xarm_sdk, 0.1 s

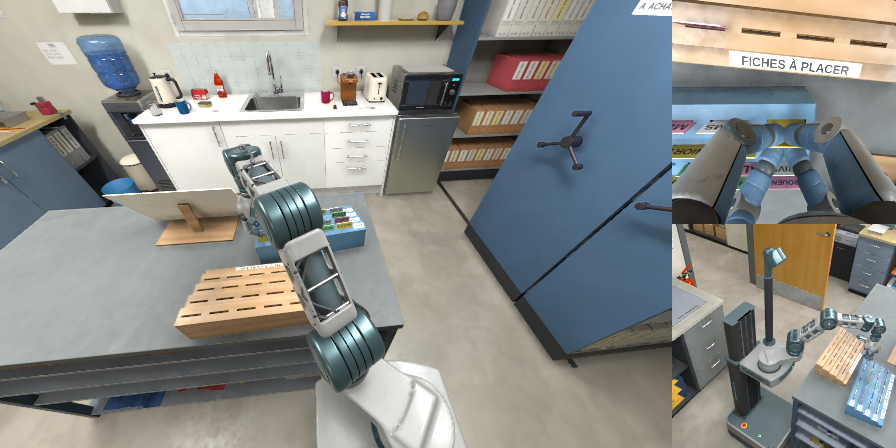R 575 352 151, 1 1 -100, 61 79 1, 2, tips 0 -10 158, 11 0 157, 0 11 158, -11 0 158. Base. Camera 21 156 704, 71 -6 -70, -9 -100 0
arm.set_servo_cartesian([575.0, 352.3, 150.9, 179.5, 0.1, 142.5])
arm.set_gripper_position(12)
arm.move_thumb(0.0, -10.2, 158.1)
arm.move_index(11.2, 0.0, 157.3)
arm.move_middle(0.0, 10.9, 157.7)
arm.move_ring(-11.1, 0.0, 157.9)
base.move(0.0, 0.0, 0.0)

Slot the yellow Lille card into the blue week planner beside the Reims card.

arm.set_servo_cartesian([575.1, 352.5, 135.7, 179.5, 0.1, 142.5])
arm.set_gripper_position(0)
arm.move_thumb(0.0, 1.9, 151.3)
arm.move_index(-3.1, 0.0, 148.8)
arm.move_middle(0.0, -4.7, 148.7)
arm.move_ring(6.0, 0.0, 148.1)
